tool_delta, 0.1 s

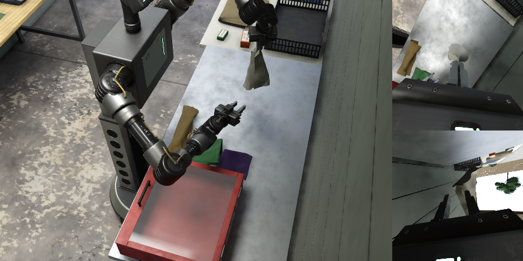R 161 1352 1262, 60 23 77, -79 4 61, 34. L 244 1126 1397, -1 95 31, 100 0 4, 2. Base. Camera 1545, -2 77 64, 100 3 0

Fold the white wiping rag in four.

R498499507503496504500 L497501499505500484498 B500500500
